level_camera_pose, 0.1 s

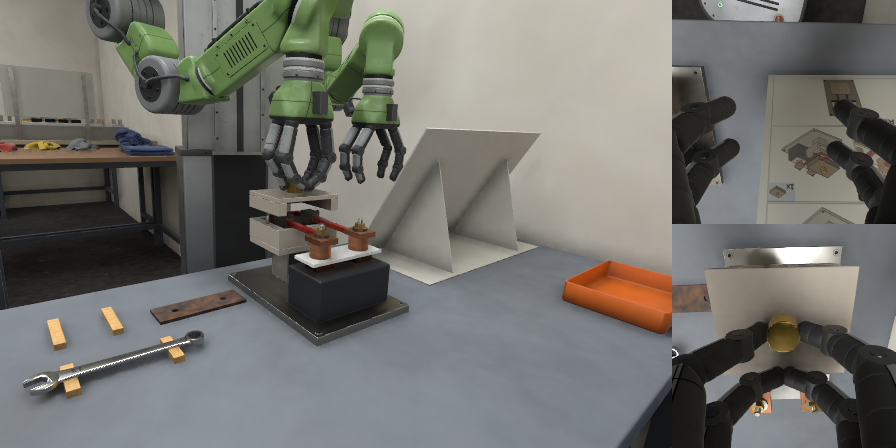R -50 98 632, 0 100 0, 77 0 63, 17, tips 19 -17 146, 18 17 147, -18 4 143, -18 -6 143. L 76 101 815, 0 100 0, 78 0 63, 71, tips 18 44 147, 18 -43 146, -18 -44 147, -18 44 146. Base. Camera 271, 1 25 97, 100 -5 0
R487524408500600500577500563017t500500500i500500500m500500500r500500500 L519525454500600500578500563071t500500500i500500500m500500500r500500500 B500500500

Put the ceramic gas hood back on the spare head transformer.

R488527408500600500577500564002t500522490i500469484m500481489r500518490 L519525454500600500578500563072
